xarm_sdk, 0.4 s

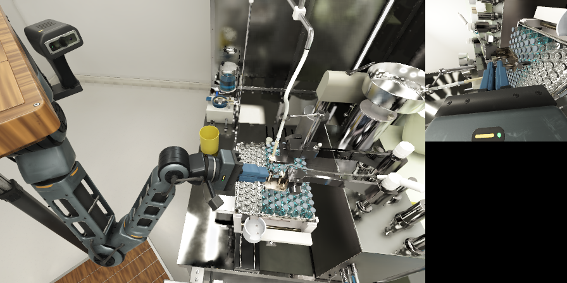R 692 -331 1193, 79 -53 -29, -34 1 -94, 8. Camera 399 -500 1686, 41 51 -76, 78 -62 0
arm.set_servo_cartesian([692.2, -331.4, 1193.2, -107.1, -10.0, -120.8])
arm.set_gripper_position(69)

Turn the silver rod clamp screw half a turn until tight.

arm.set_servo_cartesian([680.4, -316.8, 1182.3, -103.5, -17.5, -122.6])
arm.set_gripper_position(231)
